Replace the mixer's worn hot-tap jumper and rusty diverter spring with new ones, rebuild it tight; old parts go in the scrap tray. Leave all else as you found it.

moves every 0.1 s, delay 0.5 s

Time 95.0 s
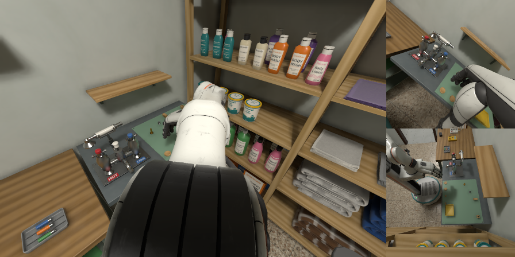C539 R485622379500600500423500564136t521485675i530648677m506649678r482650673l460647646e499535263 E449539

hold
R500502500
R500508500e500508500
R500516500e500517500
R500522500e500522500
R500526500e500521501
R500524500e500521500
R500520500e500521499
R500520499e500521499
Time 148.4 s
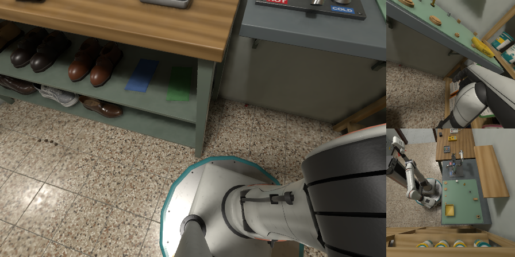C563 R653583276500600500563500578101t521484675i522650676m508562606r486557594l470555585e534527249 E520563

R503532506501504506500t500511501i500488501
R504543510502505508500t500511500i500488500
R507551513502506510500i500489500
R509552516501506511500i500489500
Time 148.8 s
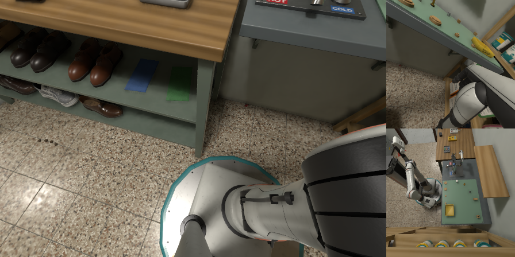C563 R653583276500600500563500578098t521484675i521646677m508562606r486557594l470555585e534527249 E520563

R510552520502506513500t500503498i500488500
R512550522502505514500t500509500i500489500
R513549524502505513500t500513500i500489500
R514548526502505513500t500513500i500488500
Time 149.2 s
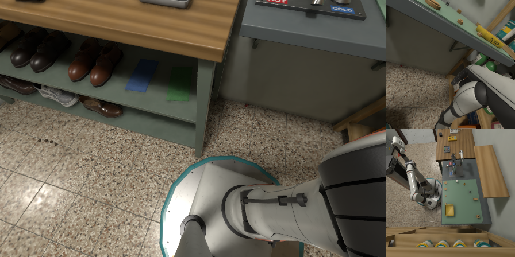C563 R654599279490599502567505574076t522499679i521632678m508562606r486557594l470555585e542527249 E520563

R514548528501505513500t500511500i500488500
R514547529501504512500t500511500i500488500
R513546530501504511500t500511500i500494500
R512547531501504511500t500510500i500495500
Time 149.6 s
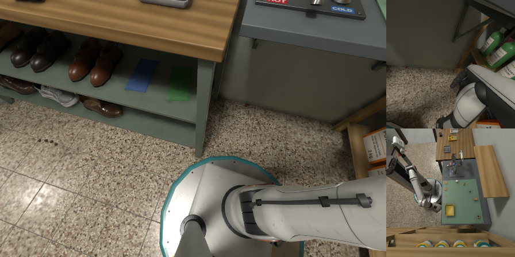C563 R658621288469595506570519568062t521506677i521617678m508562606r486557594l470555585e562528250 E520563

R511546531500504509500t500510500
R510546531499504508500t500502500i500493499m500500499
R509545532499505508500t501516497i502480495m501500496r500500497l500501497
R508544532499505507500t500503500i499500500m501500500r499500500l500500501
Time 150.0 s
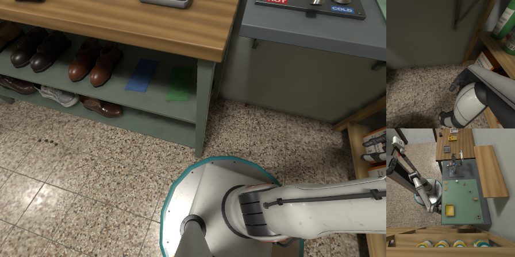C563 R663641300450586509569533564040t521521677i522603678m508562605r486557594l470555585e585536255 E520563

R507544534499505505500t500510499i500494499m500501500r500500499l500500499
R506544535499505504500t499495501i498511502m500500503r500500502l500500502
R506543535498506503500i499506501
R505542535498506502500t500495501m500500501r500500501
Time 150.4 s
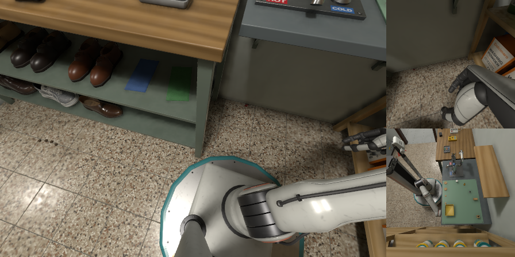C563 R668662314437577511566545560028t521530676i522597678m508562605r486557594l470555584e604549263 E520563

R503542537497507501500
R502541537497507500500
R500539538496507499500
R497539539495508498500
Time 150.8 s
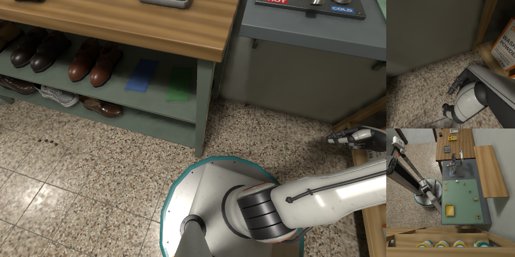C563 R670681329430571513564553555020t521537676i522595677m509562605r486557593l469556584e615564272 E520563

R494537539494509497500
R492536540493510497500
R488534541493511496500
R484533541492512494500
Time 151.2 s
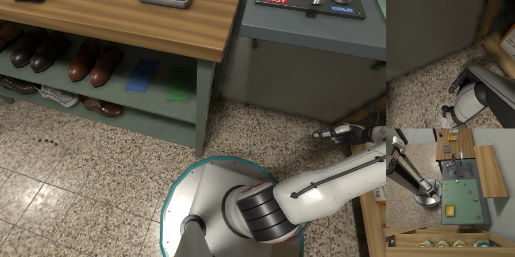C563 R672700345429569515567559546025t521534677i521599678m509562605r486557594l469556585e621579283 E520563

R480531540491513492500
R476528539491513491500
R472523536492513490500
R470518533493512489500
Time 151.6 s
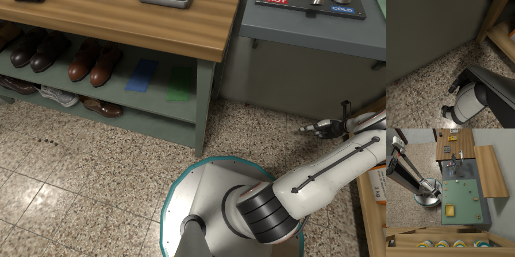C563 R669717362432571517572562530025t521534677i521599678m509562605r486557594l469556585e619591294 E520563

R468513530494511489500
R465511530496510489500
R464509529498509488500
R461508529500509488500
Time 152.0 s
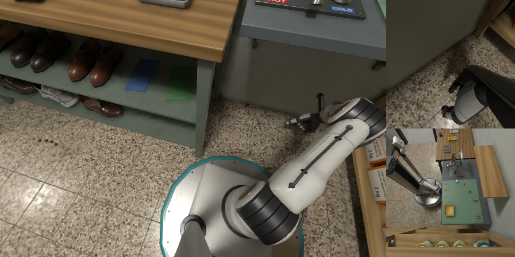C563 R660731378442580518581558507025t521534677i521599678m509562605r486557594l469556585e610596308 E520563

R460507529502508489500
R457507529504507489500
R458508528505506489500
R457510528506506489500
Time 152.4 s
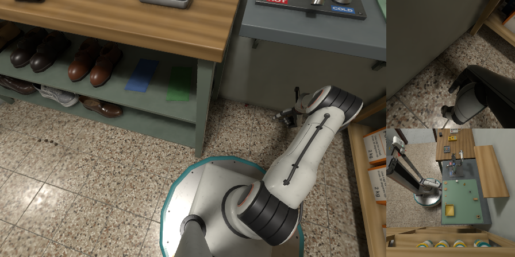C563 R647738391458589520589544489025t521534677i521599678m509562605r486557594l469556585e597595319 E520563

R458511529507506489500
R461512529509506488500
R464514529511506487500
R469514526511505487500
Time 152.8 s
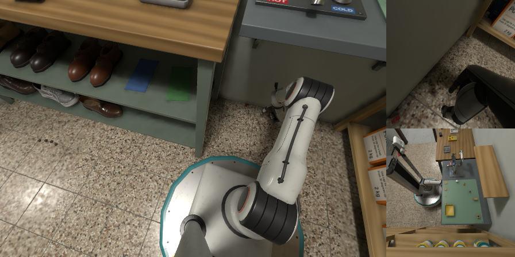C563 R631742404476594526594529480025t521534677i521599678m509562605r486557594l469556585e582597328 E520563

R477511521510504488500
R486508514508504491500
R491505508506503494500
R495503505504502496500
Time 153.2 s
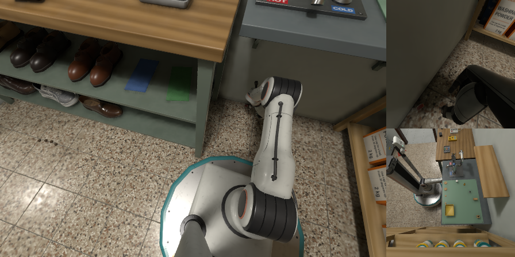C563 R614747418496593538596515475025t521534677i521599678m509562605r486557594l469556585e567607335 E520563

R496502504503501497500
R498501502502501498500
R499500500
hold
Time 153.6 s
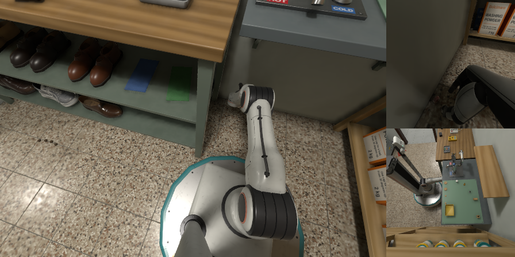C563 R606752426513587548595503470025t521534677i521599678m509562605r486557594l469556585e557618337 E520563

hold
hold
hold
hold
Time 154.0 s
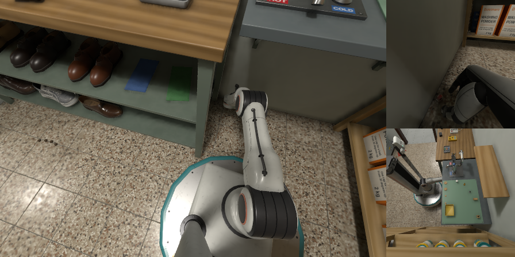C563 R605753428517584551595500468025t521534677i521599678m509562605r486557594l469556585e555622337 E520563

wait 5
R504501503502501499500
R507504506503502499500
R508507508503503499500
R509508510504503499500
R508509510505503498500
R507510510504503498500
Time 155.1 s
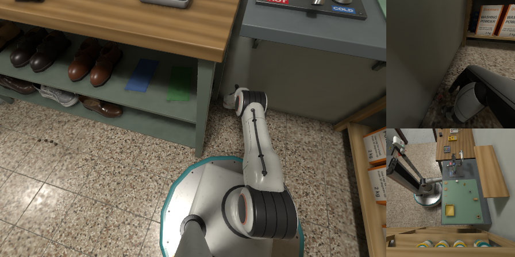C563 R606753429518583552595500468025t521534677i521599678m509562605r486557594l469556585e556623337 E520563

R505510510
R504509508
R502505504501500500500
hold
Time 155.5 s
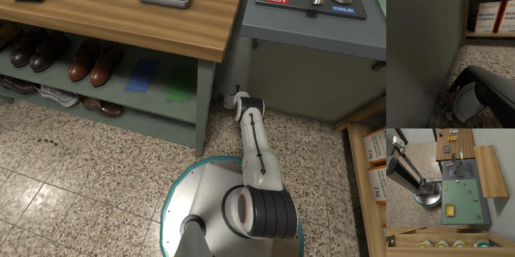C563 R610757433522580556593500463025t521534677i521599678m509562605r486557594l469556585e556633335 E520563

hold
hold
hold
hold
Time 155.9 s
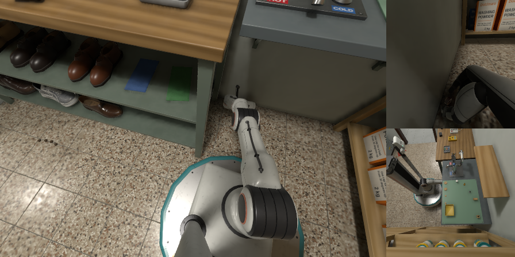C563 R612761436523579556592500462025t521534677i521599678m509562605r486557594l469556585e556645332 E520563

R500500500
R500502500
R500502499
R500502499
R500499500
hold
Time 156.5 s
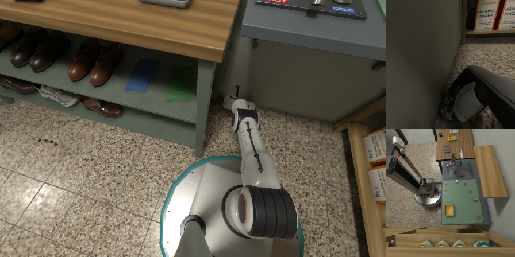C563 R611761436523579557592500462025t521534677i521599678m509562605r486557594l469556585e556645332 E520563

hold
hold
Rt499500500
hold
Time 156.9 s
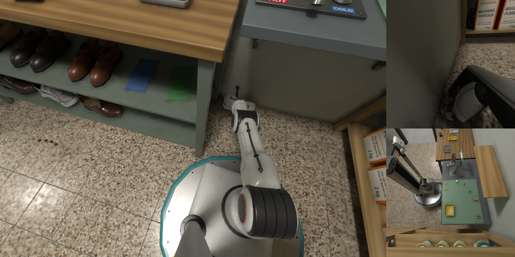C563 R611762436523579557593500462025t522534677i521599678m509562605r486557594l469556585e556646332 E520563

Rt499503500i500497500
R500499499500502500500t500505500i500495500
R499499498500504500500i500494500
Rt500505500i500494500
Rt499504500i500494500
Rt499504500i500494500
Rt499505500i500494500
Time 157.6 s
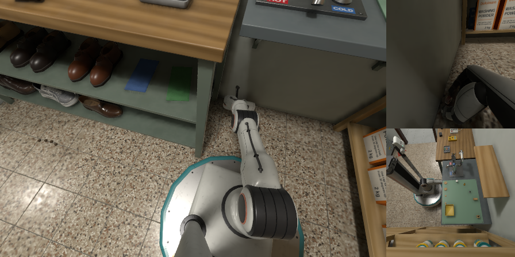C563 R611761436523579557592500462024t522535677i521597678m509562605r486557594l469556585e556647331 E520563

Rt500505500i501494500
Rt500506500i501494500
Rt500503499i501496499l501500499
Rt500507497i501493497m500500497r500500497l501500497
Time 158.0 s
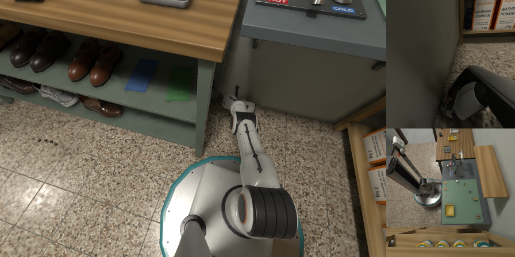C563 R611761436525579556591500459015t522540677i522590678m509562605r486557594l469556585e555648331 E520563

Rt500511497i501490496m500499495r500500496l501500496
Rt500508498i501493498m500500495r500500496
Rt500505499i500496499m500500495r500500496l501501496
R500497499m500500495r500500496
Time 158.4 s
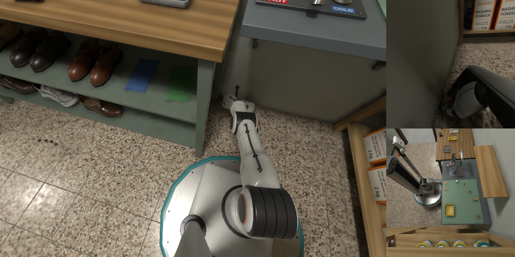C563 R611761436525579556591500459010t522543678i522586679m509562605r486557594l469556585e555648331 E520563

R500494498m500500496r500501496l500501497
R499491497m500501497l500501498
R498489497
R498492497r500502498
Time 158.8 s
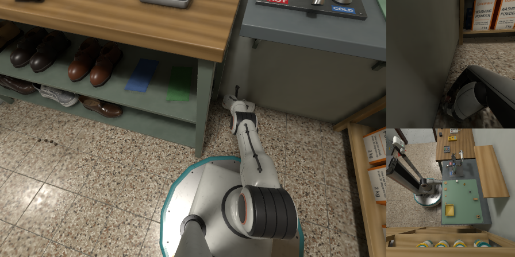C563 R611761436525579556591500459009t522543677i522585678m509562600r486557590l470556581e555648331 E520563

hold
hold
hold
hold
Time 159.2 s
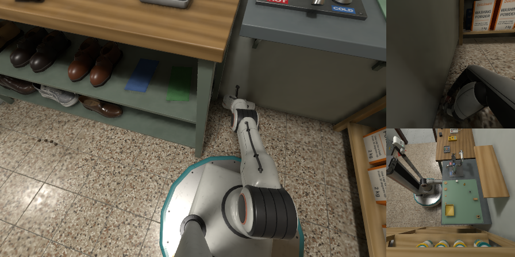C563 R611759435525579556591500459010t521543677i522585678m509563595r486558586l470558577e555641333 E520563

R506495495498500501500
R512491490495500503500
R522485482491499506500
R530482473488497508500t501506498i501494498m500500499l500500499
R537478468487495511500t501505499i501495499
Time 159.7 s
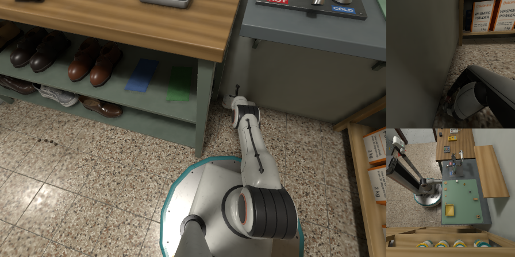C563 R611758434525579556591500459010t521543677i522585678m509563595r486559584l470558577e555640334 E520563

R538476466487494513500t501506499m500500498r499500499
R540474468488493514500t501507499i501493498m500500498r499501498l500500498
R543475469490492514500t501508498i501492497m500500497r499501497l500501498
R545477469492492513500t501509498i501491497m500500497r500501497l500501497
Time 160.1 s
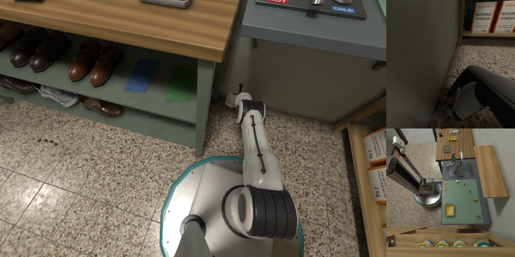C563 R617754428520585548592501460010t521543677i522585678m509563595r486559584l470558577e563625335 E520563

R546480469494492512500t502508498i501493498m500500497r500501498
R546483467495493511500t502509498i501491498r500501498
R544485465496493510500i501490497
R541487463497492510500t501509498
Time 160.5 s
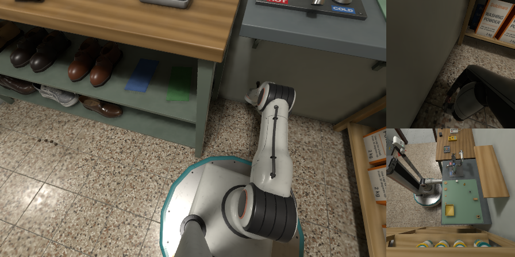C563 R633745413499594533594513468009t522543677i522585678m510563593r486560583l469558575e579604331 E520563

R541487460498492511500
R537488460499491511500t501508498i501492498m500501499l501501500
R535485461501490511500t502510497i502491497
R532480460504489511500t502510498
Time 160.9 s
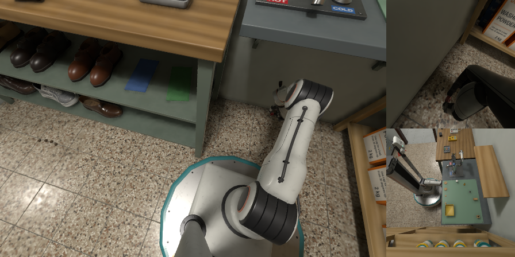C563 R651738398479595524593527477009t522544676i522585678m510563590r486561580l469559573e595596321 E520563

R529476460506487510500
R526471461508486509500i501490497
R524466462510486507500
R519461463510486504500
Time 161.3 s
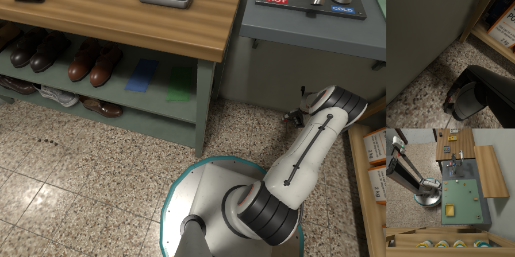C563 R666732381461590519590542488009t522544676i522585678m510564589r486561580l469559572e608594309 E520563

R513458465509487503500
R508456465508487501500
R504455465507488500500
R499455466505489500500
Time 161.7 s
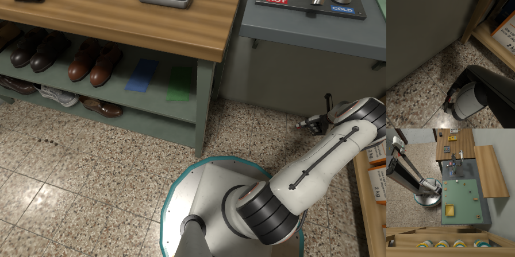C563 R678721363445582518584554510009t522544677i523585678m510564589r486561580l469560572e618589294 E520563

R496455467504490499500
R493454466503491498500
R490454466502491498500
R488454466501491498500
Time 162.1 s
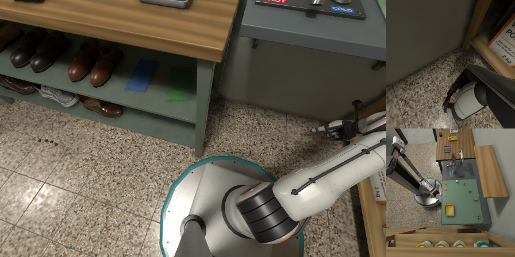C563 R683702348440578518578552533009t522544677i522585678m510564589r486561580l469560572e619576282 E520563

R486454467501492497500
R485456468500493496500
R484456467500493496500
R484455467500494495500
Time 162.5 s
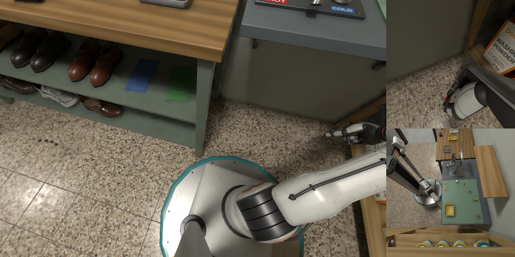C563 R681683333441579515575547546009t522544677i522585678m510564589r486561580l469560572e613561272 E520563

R484455467500494494500
R483454468500494494500
R483454468500495493500
R484455468500496491500
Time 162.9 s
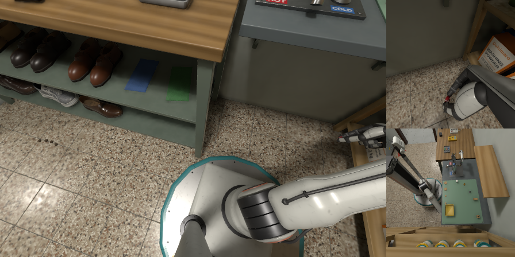C563 R676664319446583511573540555009t522544677i522585678m510564589r486561580l469560572e601546263 E520563

R483454469500495491500
R482453469499495490500
R483453470499495489500
R483452472499495488500
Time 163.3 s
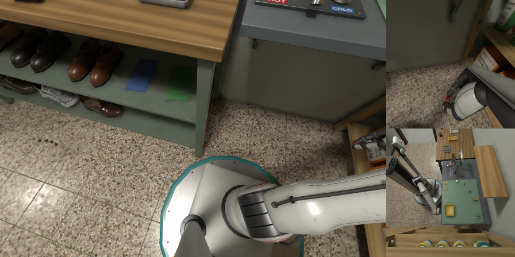C563 R669645305455589509573531561009t522544677i522585678m510564589r486561580l469560572e583534255 E520563

R484450475498495488500
R485450478498494489500
R485449480497493490500
R486449484497492491500
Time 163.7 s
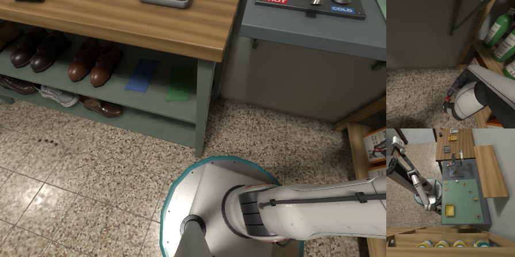C563 R663625291470595508574518565009t522544677i522585678m510564589r486561580l469560572e561528250 E520563

R488451488497492492500
R492462492497494495500
R495474496498496498500
R498487498499498500500
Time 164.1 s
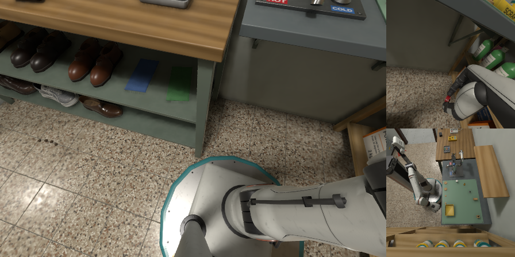C563 R657604280489599505571504571009t522544677i522585678m510564589r486561580l469560572e540527249 E520563

Rt503508498i501492498
Rt502504499i500495499
Rt501503499i500496499m499499502r500500501l501499501
Rm499499504r500499503l501498503
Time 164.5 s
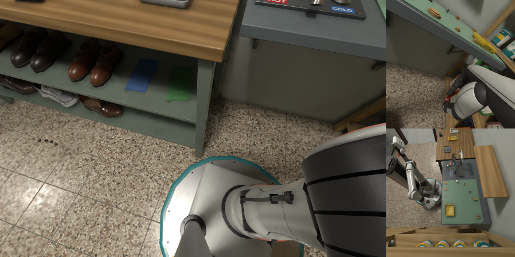C563 R653585276500600501564499577009t522544677i522585678m510564589r486561580l469560572e533527250 E520563

Rm500499504r500499503
Rm500499504r500499503
hold
R499501500
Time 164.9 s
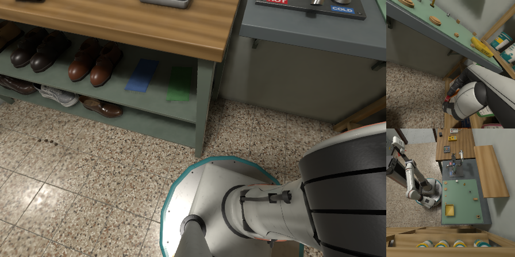C563 R653583275500600501563499578010t523544677i522586679m510564589r486561580l469560572e534527250 E520563

hold
R500500501
hold
R500499500
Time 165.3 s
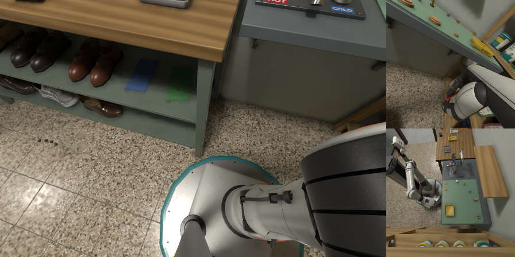C563 R653583275500600501563499578009t523543676i522586678m509562594r486560583l469558575e534527250 E520563

R500497500t500504499l501500501
R500493500e500493500
R500489500e500487500
R500485500e500484500
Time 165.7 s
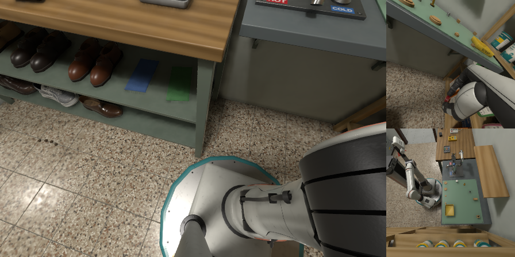C563 R653583276500600501563499578009t523543676i522586678m509562594r486559584l469558575e534527250 E520563

R499483500e500482500
R499479500e500480500
R500475500e500479500
R500474500e501479500
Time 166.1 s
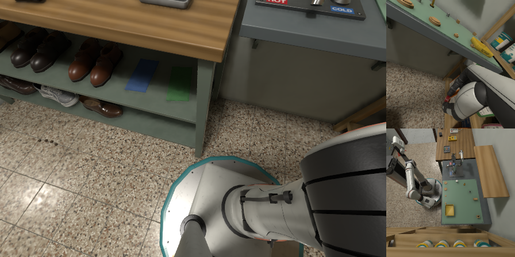C563 R653583276500600501563499578009t523544676i522586678m509562594r486559584l470558576e534527250 E520563

R500476500e501479500
R500479500e501479500
R500479500e501479500
R500478500e500479500
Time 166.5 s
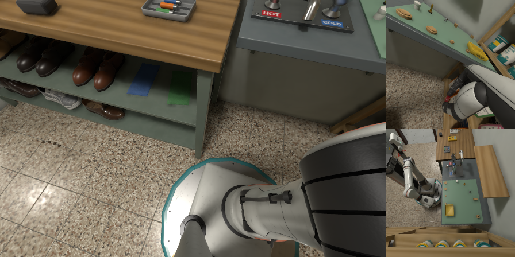C563 R653582275500600501563499578009t523544676i522586678m509562594r486559584l470558576e534526250 E520563

R500480500e500479500
R499480500e500479500
R499479500e500479500
R500478500e500479500
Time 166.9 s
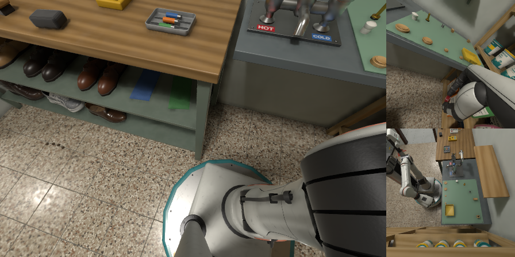C563 R653581275500600501563499578009t523544676i522586678m509562594r486559584l470558576e534526250 E520563

R500479500e501479500
R500479500e500479500
R500479500e500479500
R500479501e500479500
